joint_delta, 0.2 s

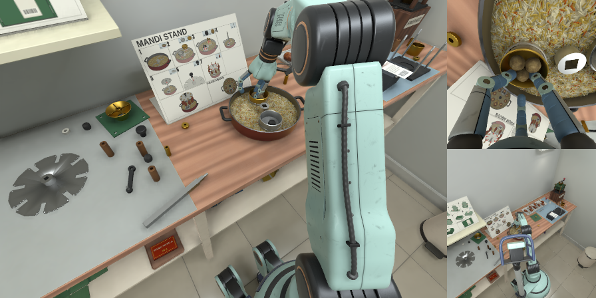R joints 31 30 73 17 60 -153, 538 -276 65, 20 6 -98, -43 90 -3, 41, tips 0 -19 150, 15 15 156, -39 22 147. Torso joints 163. Base. Head -32 52. Camera 44 170 547, 52 -33 -79, -53 -85 0

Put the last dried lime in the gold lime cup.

R500500500500500500501t500499500i499500500m500500500 B500500500
